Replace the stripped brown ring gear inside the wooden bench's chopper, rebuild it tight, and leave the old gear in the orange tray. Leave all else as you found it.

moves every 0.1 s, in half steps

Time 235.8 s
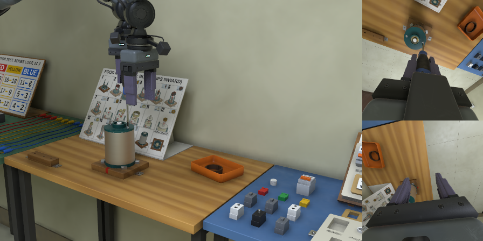C515 R473560502500600500443500417062e475469432 L458557554500600501594501466030e398450585

L500496500500396500500
L501500498500386500500
L500500500500384500500
L500500500500384500500
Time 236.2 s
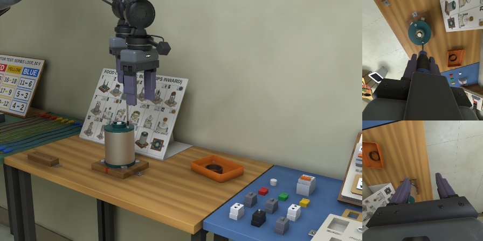C515 R473560502500600500443500417062e475469432 L458556554499600501588501548030e400456591

L500500500500384500500
L500500500500384500500e505524515
L500500500500384500500
L500500500502384501500
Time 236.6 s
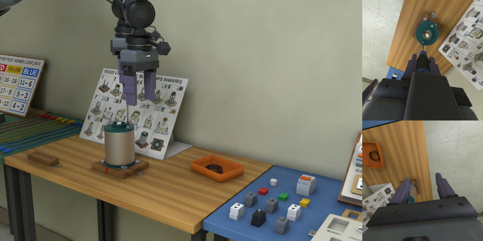C515 R473560502500600500444500417062e475469432 L458556554499600499518501598030e401463595

L500498500502382501500e502518511
L501500498500382500500e500502504
L500500500500384500500e498504506
L500500500500384500500e498500503
